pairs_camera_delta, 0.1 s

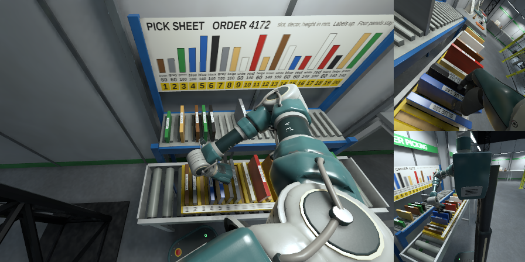R 109 206 665, 0 57 82, 100 -2 2, 15, tips 15 26 124, 15 69 126, 6 43 72, -10 41 65, -21 39 59. Base. Head -26 52. Camera 1579, 0 -61 -79

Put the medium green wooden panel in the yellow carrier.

position x=-5 y=-43 z=-12 rotation rx=+0.4 ry=+0.0 rz=-0.1 grip=-1 thumb thumb_x=-1 thumb_y=+0 thumb_z=+0 index index_x=+0 index_y=-1 index_z=+0 middle middle_x=+0 middle_y=+0 middle_z=+1 ring ring_x=+0 ring_y=+0 ring_z=+1 little little_x=+0 little_y=+0 little_z=+1 | base forward=+0 left=+0 turn_left=+0.0 | head pan=+0.2 tilt=-0.1
